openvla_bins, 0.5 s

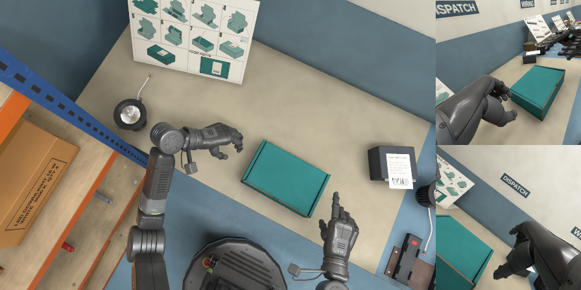R 317 186 820, 16 -45 88, 21 -85 -48, 63, tips 15 -6 125, 15 99 126, 6 44 74, -10 40 65, -21 39 59. L 40 22 864, 39 43 81, -84 53 11, 29, tips 15 -25 125, 21 -69 125, 4 -69 125, -12 -70 121, -27 -72 109. Base. Camera 1762, 1 -22 -97

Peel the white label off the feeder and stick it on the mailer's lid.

170 134 130 141 125 127 145 128 128 127 128 127 127 128 128 129 128 129 129 128 128 128 128 128 128 128 128 128 78 128 128 128 128 128 128 128 128 128 128 128 128 128 128 128 128 128 128
